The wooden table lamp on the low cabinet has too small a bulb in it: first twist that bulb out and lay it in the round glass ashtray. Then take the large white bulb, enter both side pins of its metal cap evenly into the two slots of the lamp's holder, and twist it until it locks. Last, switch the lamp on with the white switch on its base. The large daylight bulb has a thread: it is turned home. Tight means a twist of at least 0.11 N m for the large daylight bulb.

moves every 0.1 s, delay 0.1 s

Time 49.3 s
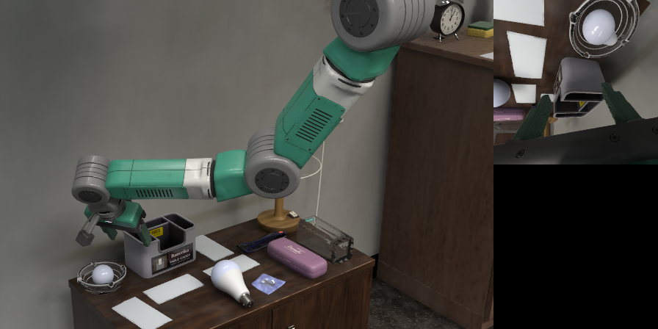C522 R444685594523582552409500541072e516622551

R517491502501520500500
R518493502501520500505
R517494502500519499500
R516495502500519499500
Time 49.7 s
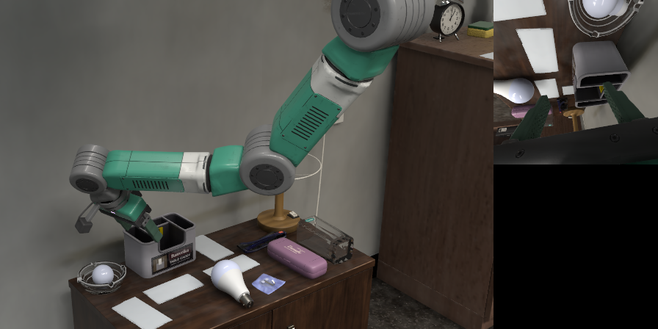C522 R452681594537582544423500564077e514621552

R515496501500520499500
R516498501500520500504
R516500501500520500500
R517501501500520499500
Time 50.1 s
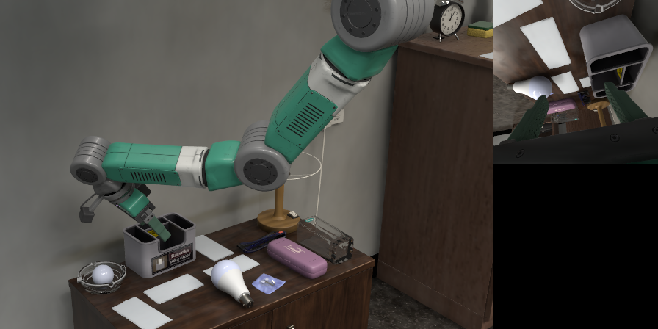C522 R458680595548582532444500583081e513620553

R516502501500520499500
R515503501500520500503
R515504501500519500500
R516505501500519499500
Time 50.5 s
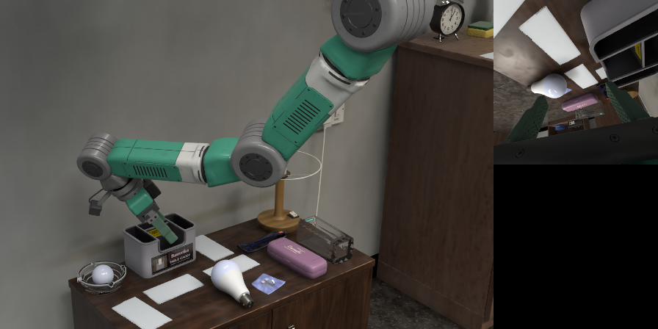C522 R464682595555582517470500595084e512619554

R515506500500520499500
R514506500500520500503
R514506500500519500500e499500498
R515507500500519500500e496501494
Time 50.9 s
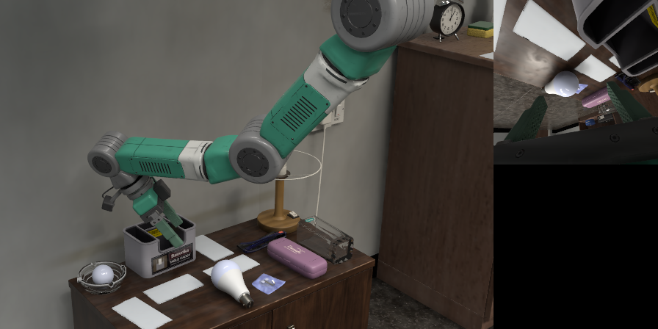C522 R470684596558581502497500600087e511618556

R514507499500520499500e495501494
R514507500500520499500e497500497
R514506501500519500500e499500500
R514506501500519500503e501499501
